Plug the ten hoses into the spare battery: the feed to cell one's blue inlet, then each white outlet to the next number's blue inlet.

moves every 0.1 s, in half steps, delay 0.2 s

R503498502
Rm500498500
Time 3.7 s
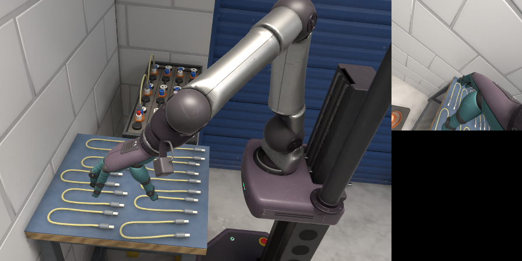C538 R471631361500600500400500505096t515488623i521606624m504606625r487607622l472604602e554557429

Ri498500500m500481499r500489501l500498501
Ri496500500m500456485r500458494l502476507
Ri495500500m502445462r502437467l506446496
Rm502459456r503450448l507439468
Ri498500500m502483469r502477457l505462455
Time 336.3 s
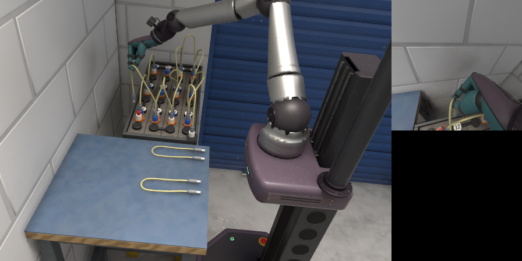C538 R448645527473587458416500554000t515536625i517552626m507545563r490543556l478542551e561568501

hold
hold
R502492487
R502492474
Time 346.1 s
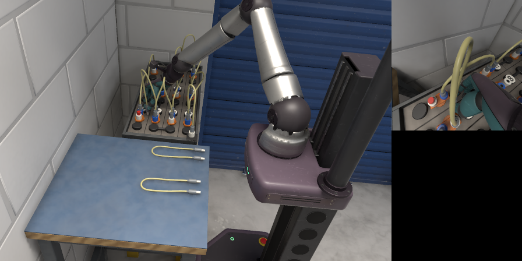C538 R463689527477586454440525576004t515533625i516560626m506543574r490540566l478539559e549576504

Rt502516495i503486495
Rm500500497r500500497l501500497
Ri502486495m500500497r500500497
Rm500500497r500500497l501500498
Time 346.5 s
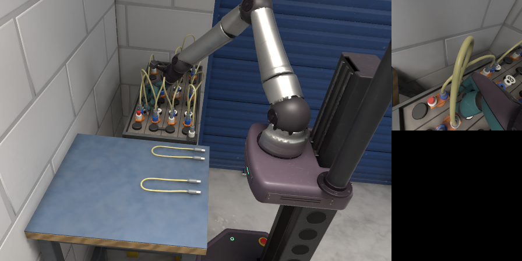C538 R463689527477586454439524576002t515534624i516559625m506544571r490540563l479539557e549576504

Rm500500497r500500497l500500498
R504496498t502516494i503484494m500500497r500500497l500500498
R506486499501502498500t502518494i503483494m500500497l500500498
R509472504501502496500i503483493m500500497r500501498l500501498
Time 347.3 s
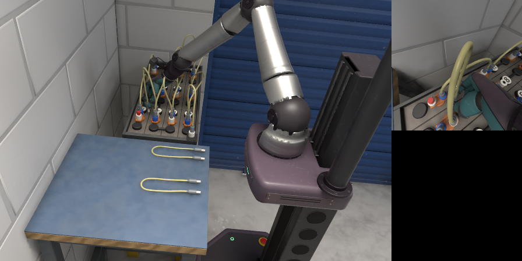C538 R464685528479587455440525576002t515535624i516559625m506544564r491540558l479540552e549573502

R530440563510490497500e533486500
R526450572512490501500r500502499l500501499e538504516
R520466586512488507500e543526535
R516480598513486512500e548544549
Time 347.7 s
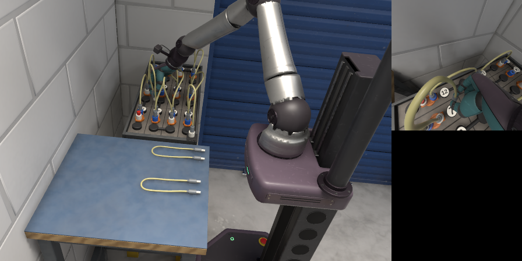C538 R468675536483589457438524574002t515534624i516558625m506545563r490541557l478541552e552568499

R517498600514484518500e554562558
R519512597516486522500e559574562
R520522583516488522500e561574556
R522526567516492519500
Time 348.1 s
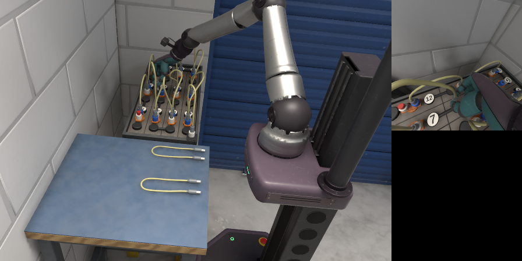C538 R470672549482590462432517572002t515534624i516558625m506545563r490543556l478542551e559573505

R523526545511494516500
R521524528509496512500
R516516515
hold
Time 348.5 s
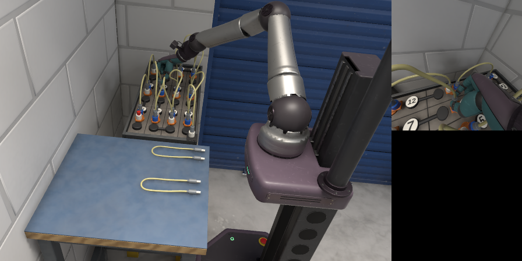C538 R473676560474591467427504568002t515534624i516558625m506545563r490543556l478542551e567584513

R504502501
hold
hold
hold
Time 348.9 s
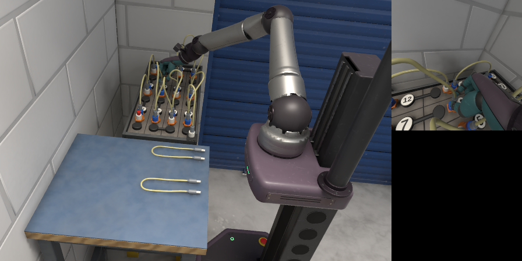C538 R475678563472591469426500568002t515534624i516558625m506545563r490543556l478542551e571587515

R498504496497500498500
R496508495494502495500
R495512494493502492500
R496512492
R498512496496500495500
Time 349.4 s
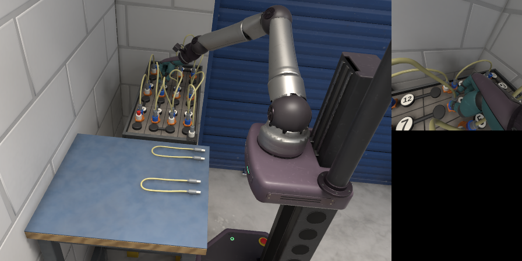C538 R474679562473591468427502568002t515534624i516558625m506545563r490543556l478542551e570587515

R500510497t503518493i503484494
R503508500
R503506500
hold
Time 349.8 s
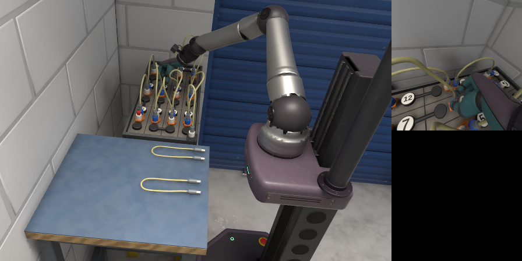C538 R474681562475591466427505568002t515534624i516558625m506545563r490543556l478542551e567587515

hold
hold
R504502498
R506506499
R506510499
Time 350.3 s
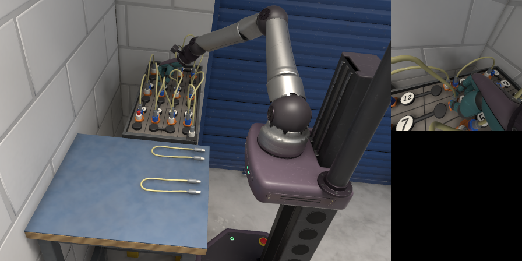C538 R474682562476591466427506568002t516535624i517559625m506545563r490543556l478542551e567588515

R506514499
R504516498
R505518496
R504522495
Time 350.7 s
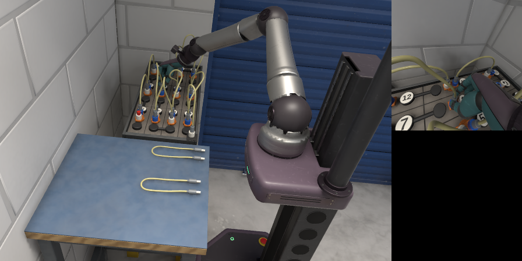C538 R474682562475591466427506568002t517535624i517559625m506545563r490543556l478542551e567588515

R504524495
R504522495
hold
Rt500517494
